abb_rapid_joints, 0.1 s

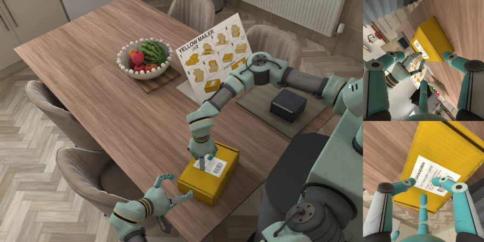R joints 90 4 -104 85 -116 91 51, 484 47 109, 0 -1 -100, -100 -6 0, 40, tips 0 -28 146, 25 14 147, -24 14 146. L joints 49 59 -53 92 -80 88 77, 457 227 166, -8 -84 -54, 5 54 -84, 88, tips 0 52 146, 45 -25 146, -45 -26 146. Torso joints 360. Base. Camera 59 574 1127, 46 -47 -75, -78 -61 -9
T_ROB_R: MoveAbsJ [89.8,4.3,-104.1,85.5,-116.4,90.8,50.8], vmax, fine, tool0;
T_ROB_R: g_MoveTo 39.8;
T_ROB_R: Set_thumb [0.0,-27.7,146.4];
T_ROB_R: Set_index [24.8,14.2,146.7];
T_ROB_R: Set_middle [-23.6,13.8,146.2];
T_ROB_L: MoveAbsJ [49.3,59.2,-52.8,91.8,-80.3,87.9,76.5], vmax, fine, tool0;
T_ROB_L: g_MoveTo 88.0;
T_ROB_L: Set_thumb [0.0,52.2,146.2];
T_ROB_L: Set_index [45.1,-25.5,146.3];
T_ROB_L: Set_middle [-45.2,-25.8,146.1];
Set_torso [359.6];
Set_base [0.0,0.0,0.0];

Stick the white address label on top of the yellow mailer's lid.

T_ROB_R: MoveAbsJ [88.0,4.0,-104.8,83.1,-117.0,89.3,49.6], vmax, fine, tool0;
T_ROB_R: g_MoveTo 40.0;
T_ROB_R: Set_thumb [0.0,-27.7,145.7];
T_ROB_R: Set_index [24.9,14.3,146.8];
T_ROB_R: Set_middle [-23.0,13.8,146.3];
T_ROB_L: MoveAbsJ [49.2,59.3,-52.8,91.9,-80.2,87.9,76.6], vmax, fine, tool0;
T_ROB_L: g_MoveTo 88.5;
T_ROB_L: Set_thumb [0.0,52.3,146.2];
T_ROB_L: Set_index [45.3,-25.7,146.3];
T_ROB_L: Set_middle [-45.3,-25.6,146.0];
